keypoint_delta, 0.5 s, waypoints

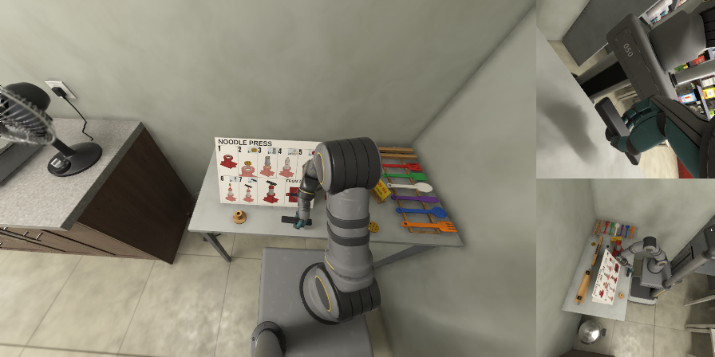R 115 666 281, -25 97 2, -7 1 -100, 21, tips 13 23 104, 18 57 105, 3 57 105. Base. Head 3 54. Camera 737, 0 81 59, 100 0 0

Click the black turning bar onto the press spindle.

R536454532489499454515499488t501513496i500492498m500495498 B500500500 E499500
